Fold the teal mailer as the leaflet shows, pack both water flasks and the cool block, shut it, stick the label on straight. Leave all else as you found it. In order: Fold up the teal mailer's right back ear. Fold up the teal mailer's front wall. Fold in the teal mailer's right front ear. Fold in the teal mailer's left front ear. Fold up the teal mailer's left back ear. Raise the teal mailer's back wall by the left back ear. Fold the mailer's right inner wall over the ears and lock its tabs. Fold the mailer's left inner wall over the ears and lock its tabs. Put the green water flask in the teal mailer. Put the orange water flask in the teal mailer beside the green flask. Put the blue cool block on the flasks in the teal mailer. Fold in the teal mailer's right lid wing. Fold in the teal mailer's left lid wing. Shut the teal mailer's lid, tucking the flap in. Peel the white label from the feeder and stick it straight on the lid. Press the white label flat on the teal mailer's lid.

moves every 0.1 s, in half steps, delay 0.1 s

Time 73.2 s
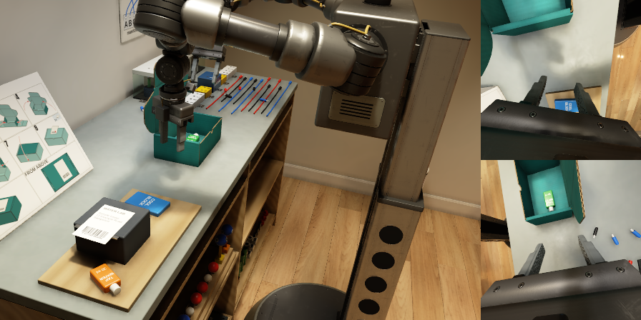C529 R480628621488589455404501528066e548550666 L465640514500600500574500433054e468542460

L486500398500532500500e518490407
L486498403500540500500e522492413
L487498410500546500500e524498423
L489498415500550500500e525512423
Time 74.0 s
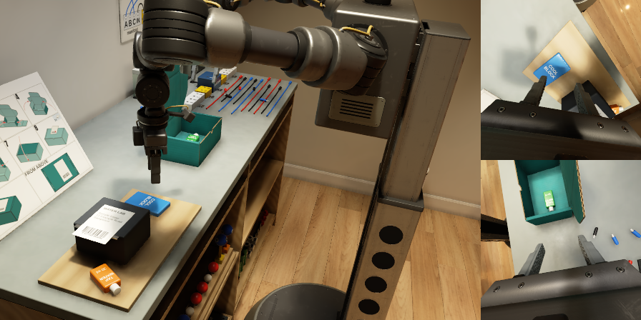C529 R480628621488589455404501528066e548549666 L459640474500600500522500402054e478542423

L489498417499550502500
L489498417499550502500
L489498417500552500500e542516440
L489500415498552499500e538522447
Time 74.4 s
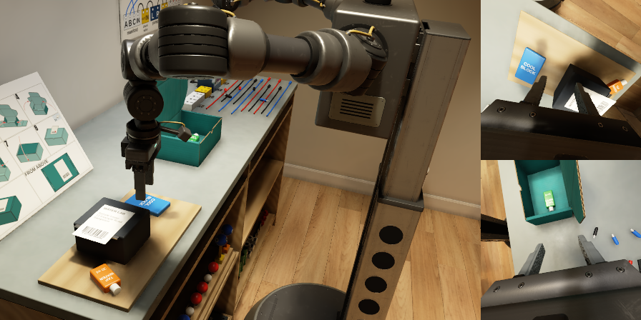C529 R480628621488589455404501528066e548550666 L457639456499600500485500401054e486544409

L485500415498550499500e538512452
L478500407500546500500e538508458
L473502399500540500500e536508462
L470504395499538502500
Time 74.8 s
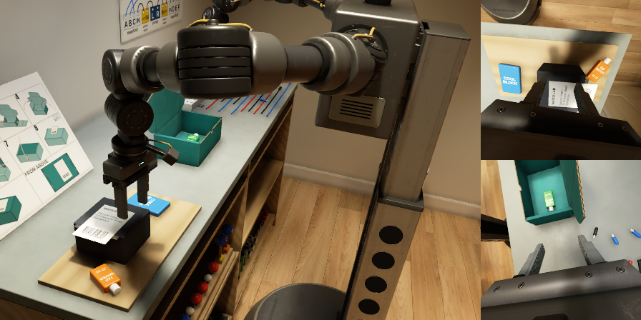C529 R480628621488589455404501528066e548550666 L454639437500600500451500413054e494547399

L467508398499536502500
L472526418497528501500
L479544441498520499500e501536494
L489564472500512500500
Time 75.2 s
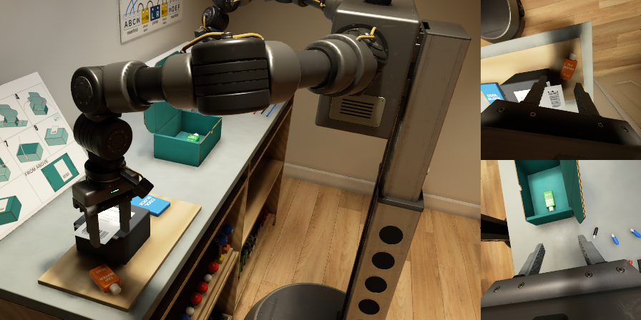C529 R480628620488589455404501528066e548550666 L448642416500600500431500428054e499550394

L497572492
L498546504
L501516503499500502500
hold
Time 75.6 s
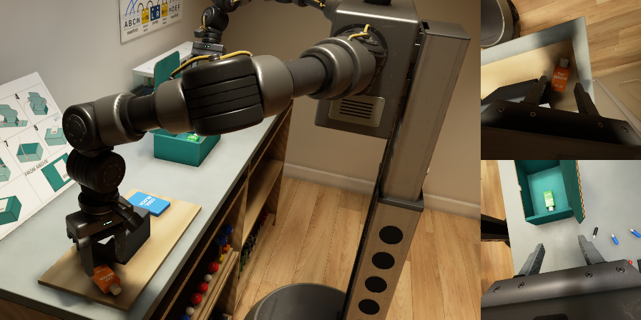C529 R480628621488589455404501528066e548550666 L446655413501600500427501432054e497557395

hold
hold
hold
hold
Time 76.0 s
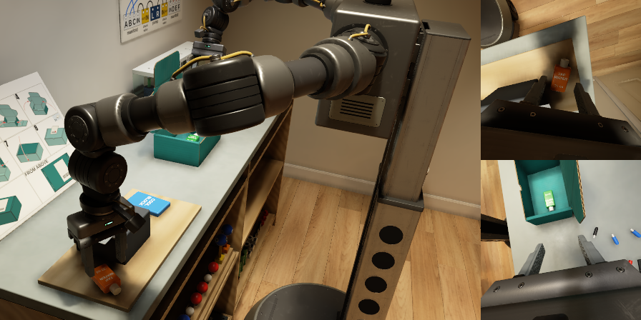C529 R480628621488589455404501528066e548550666 L446654413500600500427500432054e497557395

hold
L499532502
L498560504e487536514
L499554502498502499500e489536510
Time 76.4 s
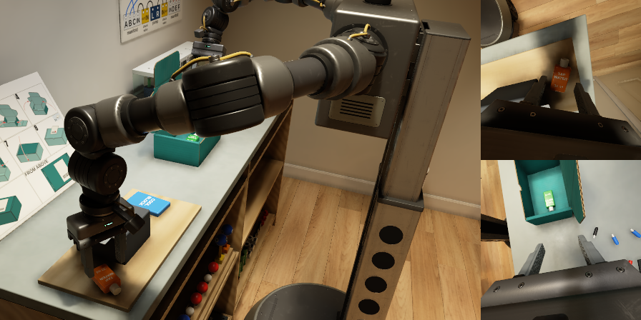C529 R480628621488589455404501528066e548550666 L446657413500600500427500432054e497558395

L498530499e497522505
L500510500
L502502501
hold
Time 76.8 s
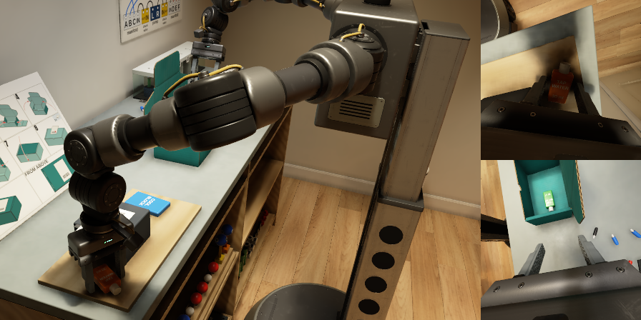C529 R480628621488589455404501528066e548550666 L446665413500600499426500432054e495563397

L500500500500500500477
hold
L500500500
hold
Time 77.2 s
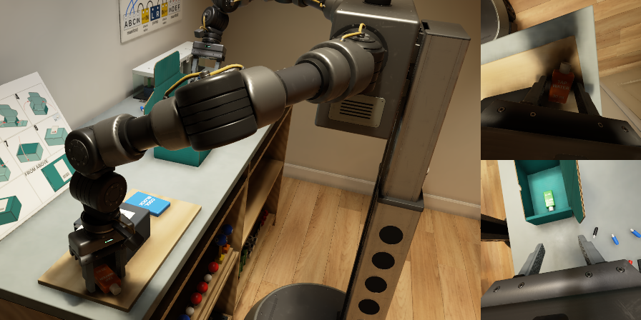C529 R480628621488589455404501528066e548550666 L446665413500600499426500432054e495563397

hold
hold
L501496498
L501484494
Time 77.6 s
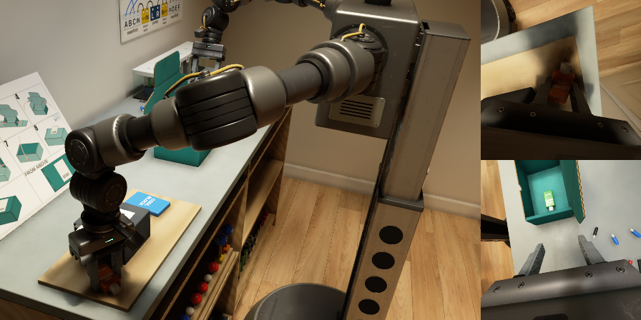C529 R480628621488589455404501528066e548550666 L446665413500600499426500432035e495563397

L502468487
L505452480
L508442475
L505434480
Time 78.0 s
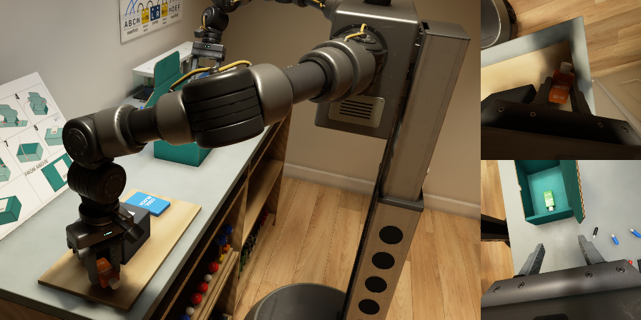C529 R480628621488589455404501528066e548550666 L446657410500600500426499432035e497561394

L502436490
L501460498
L500486500
hold
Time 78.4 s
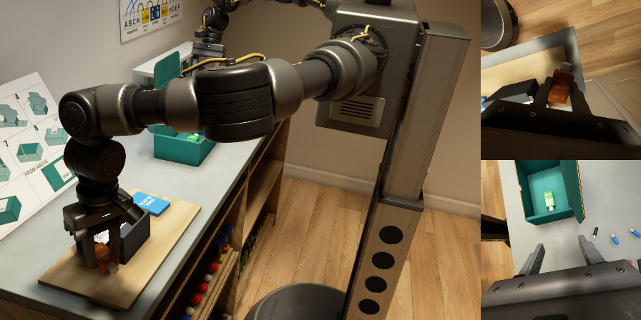C529 R480628621488589455404501528066e548550666 L447646408500600500426500432035e501557391

hold
hold
hold
L504474520500490500500
